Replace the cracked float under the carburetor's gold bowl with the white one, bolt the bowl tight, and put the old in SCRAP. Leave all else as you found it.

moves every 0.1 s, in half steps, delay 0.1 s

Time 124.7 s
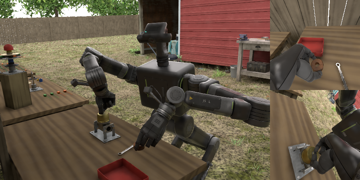C516 R462606512500600500516500599000t518535606i518557609m507543574r490540566l478539560e445549560 L502616455457588519541500591024t515482624i515431625m507455563r490457556l478458551e611588460

R502498502500512500500t501505497i502492496m500500498r500500498l500500498
R500498502500550500500t501510494i503487493m500500497r500500497e489502511
R498498500498590500500t501513492i503485491m500500497r500500497l501500497
R498500498498614500500m500500497r500500497e449520544
R498498498500620500500t501514492i503485491m500500497r500500497l501501498e434534557
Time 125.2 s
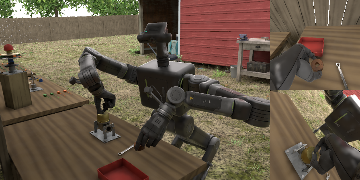C516 R462606512499600500551500586000t518536606i518556608m507543571r490540563l479539557e443549562 L502616455457588519541500591024t515482624i515431625m507455563r490457556l478458551e611588460

R496500500500618498500m500500497r500500497l501501498e429536572
R496500500500620498500m500500497r500500497l500500498e424546584
R496500502500620500500t502514492i503484490m500500497r500501497l500500498e427556596
R496500502500620500500
R496500504498620500500m500500497r500501498l500501498
